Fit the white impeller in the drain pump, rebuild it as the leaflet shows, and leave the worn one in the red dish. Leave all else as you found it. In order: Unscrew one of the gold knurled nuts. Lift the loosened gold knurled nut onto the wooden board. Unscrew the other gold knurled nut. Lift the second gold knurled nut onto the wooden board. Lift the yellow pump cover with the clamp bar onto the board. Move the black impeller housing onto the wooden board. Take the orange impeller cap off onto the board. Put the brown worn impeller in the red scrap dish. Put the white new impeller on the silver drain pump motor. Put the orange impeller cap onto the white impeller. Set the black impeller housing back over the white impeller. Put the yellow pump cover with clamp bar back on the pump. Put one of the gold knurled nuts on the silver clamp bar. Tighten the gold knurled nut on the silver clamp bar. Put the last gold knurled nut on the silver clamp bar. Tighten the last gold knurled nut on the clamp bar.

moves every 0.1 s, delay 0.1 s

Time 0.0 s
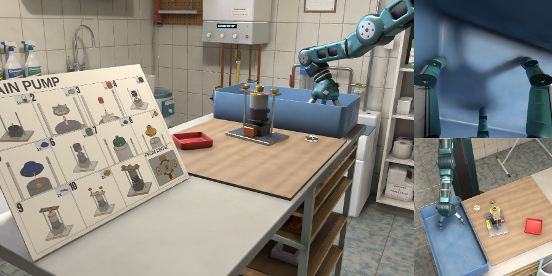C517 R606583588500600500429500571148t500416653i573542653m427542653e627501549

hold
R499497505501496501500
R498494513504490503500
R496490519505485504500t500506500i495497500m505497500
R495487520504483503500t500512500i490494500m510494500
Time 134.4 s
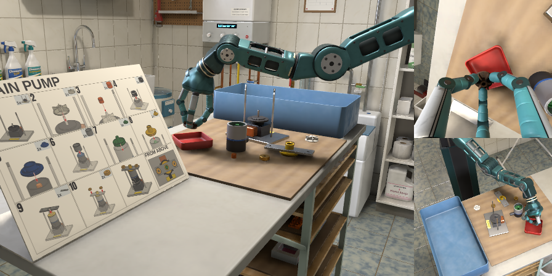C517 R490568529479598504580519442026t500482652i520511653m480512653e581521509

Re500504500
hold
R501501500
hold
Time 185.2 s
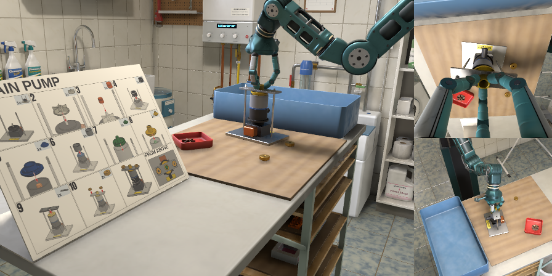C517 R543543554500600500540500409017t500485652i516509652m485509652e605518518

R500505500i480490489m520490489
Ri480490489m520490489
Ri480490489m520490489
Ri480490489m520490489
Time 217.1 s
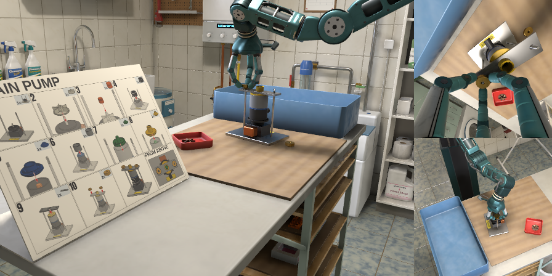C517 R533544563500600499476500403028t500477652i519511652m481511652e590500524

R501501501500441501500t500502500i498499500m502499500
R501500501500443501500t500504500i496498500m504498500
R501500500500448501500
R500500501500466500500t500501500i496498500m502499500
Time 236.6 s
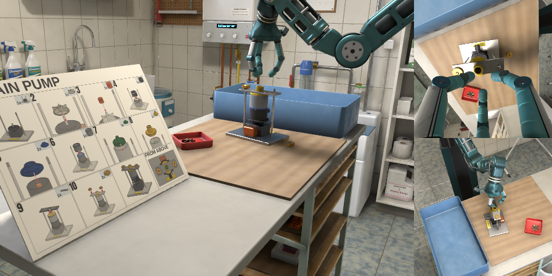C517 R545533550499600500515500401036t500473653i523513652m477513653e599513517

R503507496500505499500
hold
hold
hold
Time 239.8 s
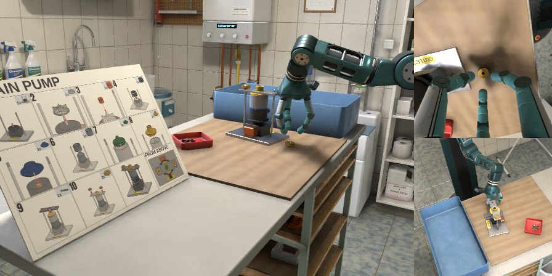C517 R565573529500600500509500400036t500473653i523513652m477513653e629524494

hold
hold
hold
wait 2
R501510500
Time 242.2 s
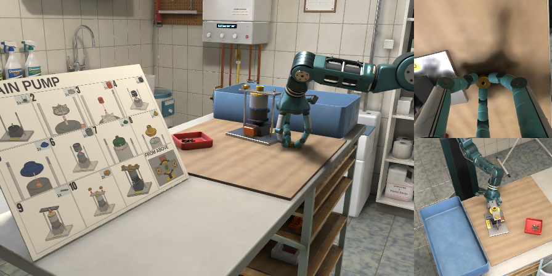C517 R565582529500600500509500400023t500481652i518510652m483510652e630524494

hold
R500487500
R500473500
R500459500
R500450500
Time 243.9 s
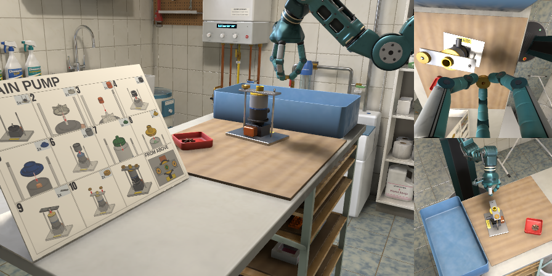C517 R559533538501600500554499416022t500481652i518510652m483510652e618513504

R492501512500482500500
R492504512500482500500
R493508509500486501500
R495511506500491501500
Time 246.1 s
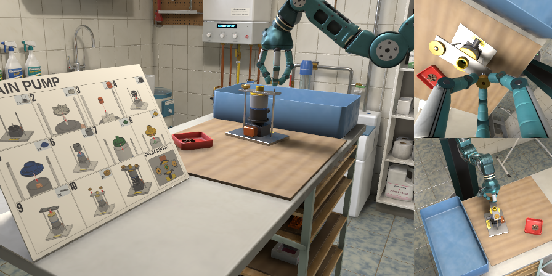C517 R553539545500600500579500439023t500481652i518510652m483510652e620512508

R501505500
R501505500
R500505500
R500505500
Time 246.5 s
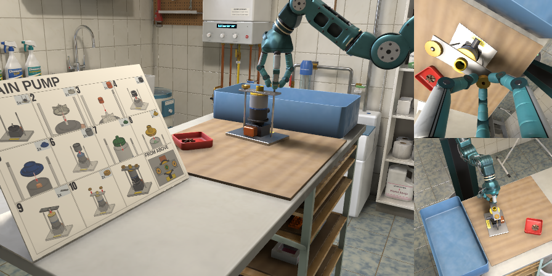C517 R553541545500600500579500439023t500481652i518510652m483510652e620513508

R500505500
R500505500
R500504500
R500503500
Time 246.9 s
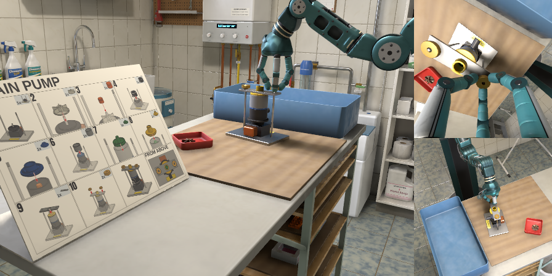C517 R553543545500600500579500439023t500481652i518510652m483510652e621514508

hold
hold
R500500500500520500500
R500500500500540500500
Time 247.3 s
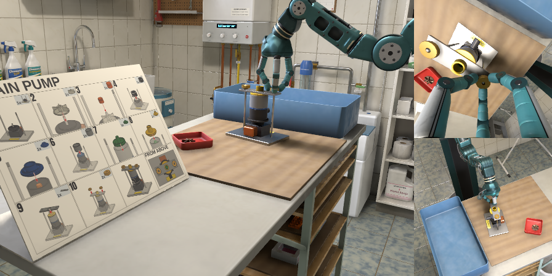C517 R553544545500600500579500439022t500481652i518510652m483510652e621514508

R500501500500552500500
R500500500500556499500
R500500500500559499500
R500501500500559500500
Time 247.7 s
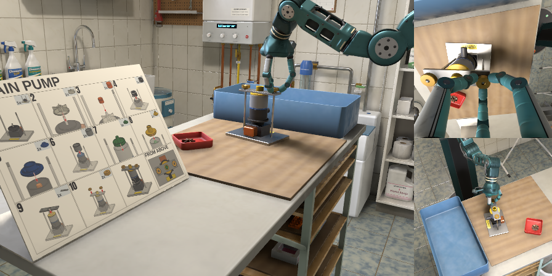C517 R553544545500600499524499403023t500481652i517510652m483510652e615509505

R500500500501557500500
R500500500501551499500t500508497i489494495m511495495
R500500501500534499500t500503499i496498498m504498498
Rt500499500i501500500m499500500
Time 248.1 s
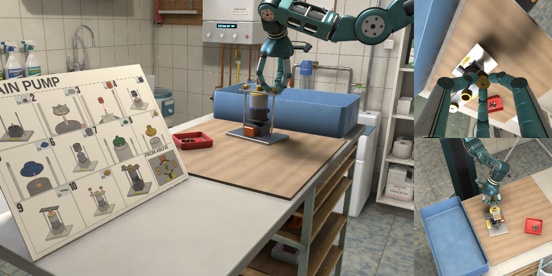C517 R554544545500600500446500416023t500481652i517510652m483510652e605496507

R500500500500485500500t500499500m499501500
R500501499500462500500t500498500i501501500m498501500
R501501499500448500500t500498500i501501500m498501500
R501500499500443500500t500497500i503501500m497501500
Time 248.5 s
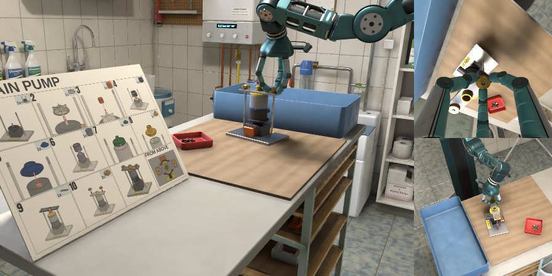C517 R553544545500600500457500410027t500479652i519511652m482511653e607498506

R501500500500441500500i502501500
R500500501500441501500t500503500i497498500m503498500
R500500501500443501500t500505500m505497500
R501500501500448501500t500505500i496498500
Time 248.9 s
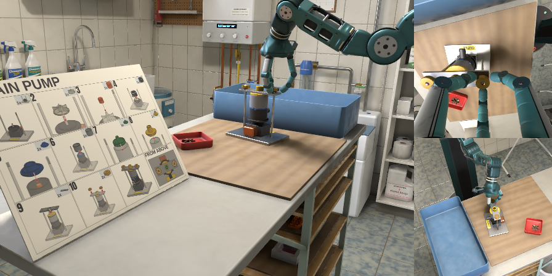C517 R554544544501600499538499408030t500477652i521512652m480512653e617511505

R501500501500466501500t500500499i496497500m505497500
R500500500500488500500t500504498i496498498m505497497
R500500500500515500500t500508496i491495495m511494494
R500500500500538500500t500512495i487492492m515491491
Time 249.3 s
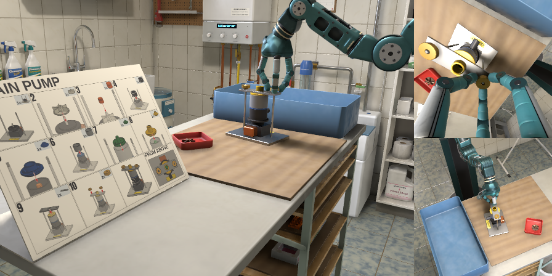C517 R554544545500600500578500437024t500479652i518510653m483510654e621514507

R500500500500552500500
R500499500500557500500
R500499500500559499500t500510496
R500499500500558499500i488493494
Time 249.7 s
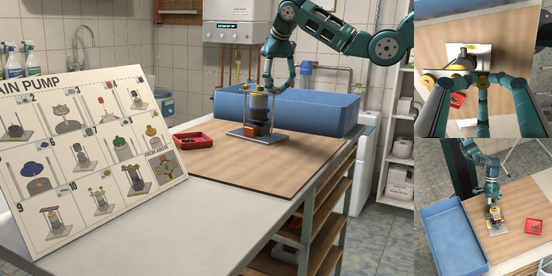C517 R554544545500600499523499403022t500481652i517510652m483510652e615509505

R500499500500557500500
R500499500501552500500t500508497i491495496m511494495
R501499500501534499500t500503499i497498499m504498499
R501499500500512499500t500499500i501500500m499500500
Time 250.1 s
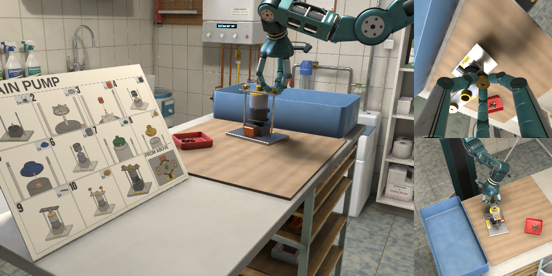C517 R554544545500600500446500416022t500481652i517510652m483510652e606496507

R500499500499485500500t500498500
R500500500499462501500i501501499m499501499
R501500499500449501500t500498499i502501499m498501499
R501500500500443500500t500497500m497502500
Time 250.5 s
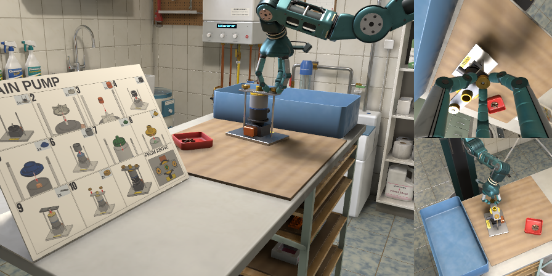C517 R553544545500600499458499409026t500478652i519511652m482510653e607498507

R500500500501441500500t500498500m498501500
R500500501501442500500t500502501i499500501m502499500
R501500501500444500500t500504500i498499501m504498500
R501500501500448501500t500504500i497498501
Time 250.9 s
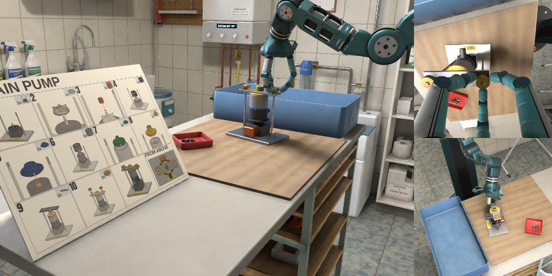C517 R553544544501600500538500408030t500476652i520512652m480512652e617511505

R501500501500465501500t500501500i496498500m504498500
R501500500500488500500t500499500i495497500m499500500
R500501500499516500500t500503499i497498498m505497498
R500501500499538500500t500508497i492496496m510494495
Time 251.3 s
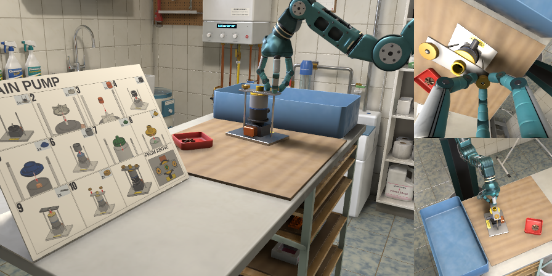C517 R554544545500600500578500437025t500478653i517510653m482511653e621514507

R499500499500551500500t500511496i488493493m514492493
R499500500501557500500t500511495i487493493m514492492
R500500500501559499500
R500499500500558499500m514492493
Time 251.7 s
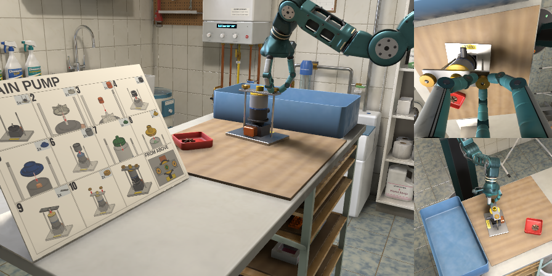C517 R554544545500600499523499403022t500480652i516509652m483510652e615509505

R499499500500557499500
R500499500500552500500t500507497i491495495m510494495
R500499500501535500500t500502499i497498499m504498499
R500499501500516500500t500499500i501500500m499500500
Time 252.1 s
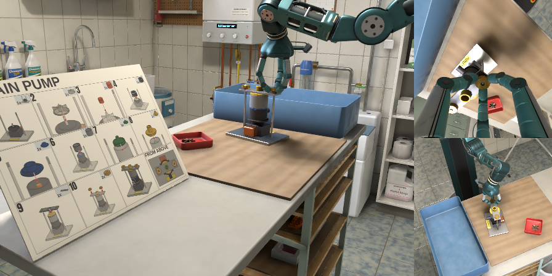C517 R554544545500600500446499416022t500480652i516509652m483510652e606496507

Rt500499500m499501500
Rt500498500i501501500m498501500
Rt500498500i501501500m498501500
R500500500t500497500i502501500m498501500
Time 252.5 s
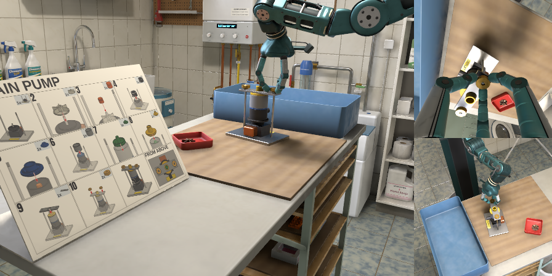C517 R554544545499600500434500424026t500478652i518511652m481511653e604492508

hold
R500500499500497499500t500499500
R500500500500480500500i502501500m499501500
R500500500500461500500t500499500
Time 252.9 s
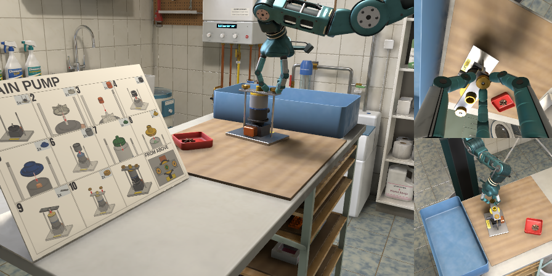C517 R554544545500600500436500423031t500476652i520511652m479512653e604492508

R501501499500449500500
R501500499500444500500
R501500500500442500500
R501500501500442501500t500502500i498499500m503498500
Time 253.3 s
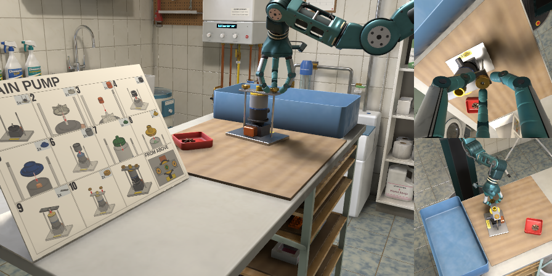C517 R553544544500600499497499400033t500475652i521512652m479512653e612505505

R501500501500443501500t500504500i496498500m505497500
R501500501500448501500t500504500i496498500
R500500501501466501500t500504500i496497500m505497500
R500500501500488500500t500499500i495497500m501499500
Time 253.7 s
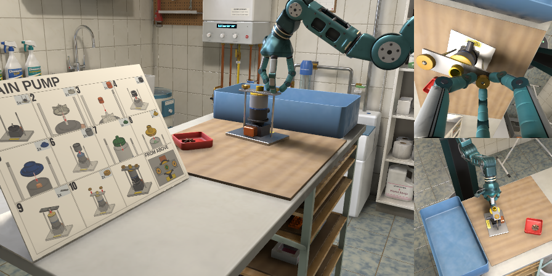C517 R554544545500600500570499429026t500478652i519511653m482510653e620513507

R500501500500515500500t500501500i498499499m503498499
R500501500499538500500t500505498i494496497m508496496
R500501499500552500500t500509496i490494494m513493493
R499500500500557499500t500511495i486492492m515491491
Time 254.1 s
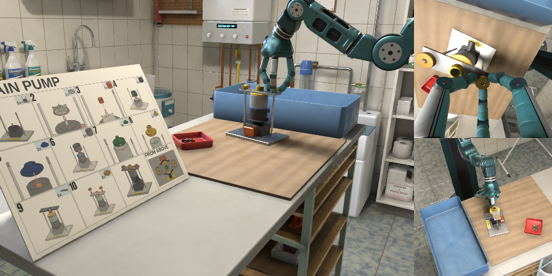C517 R554544545500600499560500420024t500479652i517510653m483510653e620513506

R499500500500559499500m515492492
R500499500500558500500i487493493m514492493
R500499500501557500500
R500499501501552499500t500507497i490494495m511494495
